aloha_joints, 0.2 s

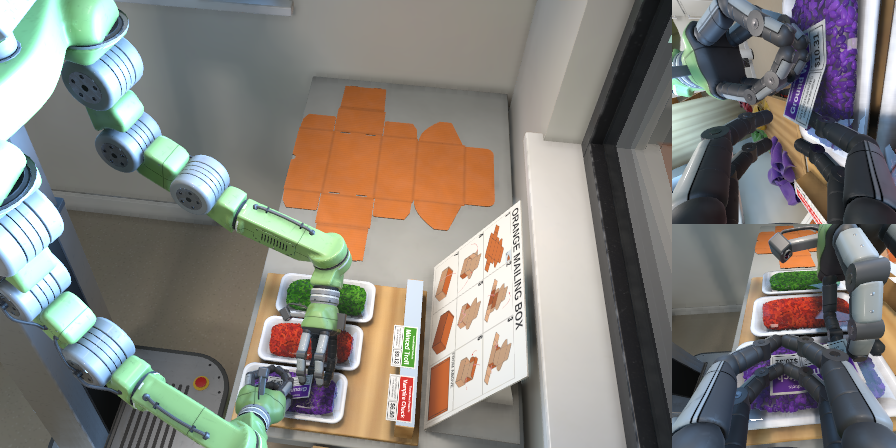R joints 24 -12 45 56 105 -134 36, 450 -143 843, 5 84 -54, 100 -6 1, 0, tips 18 -9 146, 18 4 146, -18 6 145, -18 -7 145. L joints -15 5 50 25 87 -85 -78, 532 -144 865, 0 -87 -49, 20 48 -85, 34, tips 19 30 146, 18 -20 146, -18 -21 146, -18 21 146. Torso joints 726. Base. Camera 648 -815 2104, -8 66 -75, 99 13 1
[-0.266, 0.091, 0.866, 0.439, 1.520, -1.489, -1.370, 0.27, 0.019, 0.030, 0.146, 0.018, -0.020, 0.146, -0.018, -0.021, 0.146, -0.018, 0.021, 0.146, 0.414, -0.214, 0.779, 0.971, 1.830, -2.336, 0.635, 0.00, 0.018, -0.009, 0.146, 0.018, 0.004, 0.146, -0.018, 0.006, 0.145, -0.018, -0.007, 0.145, 0.726, 0.000, 0.000, 0.000]

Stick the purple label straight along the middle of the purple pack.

[-0.261, 0.143, 0.835, 0.415, 1.521, -1.493, -1.373, 0.25, 0.019, 0.025, 0.146, 0.018, -0.021, 0.147, -0.018, -0.022, 0.146, -0.018, 0.021, 0.146, 0.413, -0.210, 0.768, 0.965, 1.819, -2.332, 0.625, 0.00, 0.018, -0.006, 0.145, 0.018, 0.001, 0.145, -0.018, 0.003, 0.144, -0.018, -0.004, 0.145, 0.725, 0.000, 0.000, 0.000]
